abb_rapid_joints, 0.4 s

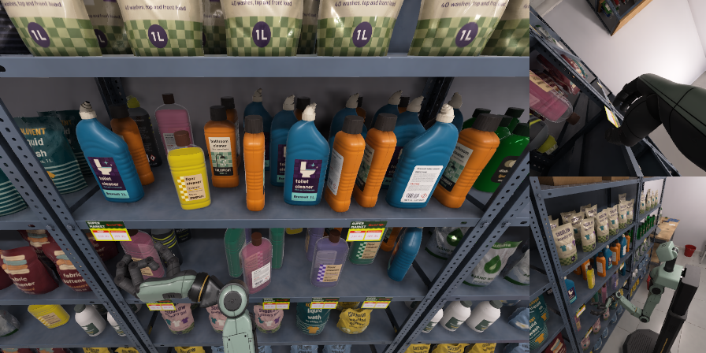R joints -13 0 130 85 -65 -151, 483 315 1048, 72 64 26, -67 74 0, 53, tips 20 20 149, 30 92 150, 8 92 150, -14 49 79. Torso joints 509. Base. Head 0 31. Camera 119 0 1513, 85 0 -52, 0 -100 0
MoveAbsJ [-12.9,0.1,129.8,84.7,-64.7,-150.7], vmax, fine, tool0;
g_MoveTo 52.9;
Set_thumb [19.5,19.9,148.8];
Set_index [30.5,92.1,149.9];
Set_middle [7.8,91.8,149.6];
Set_ring [-13.5,48.7,79.3];
Set_torso [509.4];
Set_base [0.0,0.0,0.0];
Set_head [0.0,31.5];

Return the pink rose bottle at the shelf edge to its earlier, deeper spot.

MoveAbsJ [-17.1,6.4,116.2,87.3,-62.3,-159.4], vmax, fine, tool0;
g_MoveTo 53.1;
Set_thumb [19.6,19.6,148.8];
Set_index [30.5,92.0,149.9];
Set_middle [7.7,91.8,149.5];
Set_ring [-13.5,48.8,78.7];
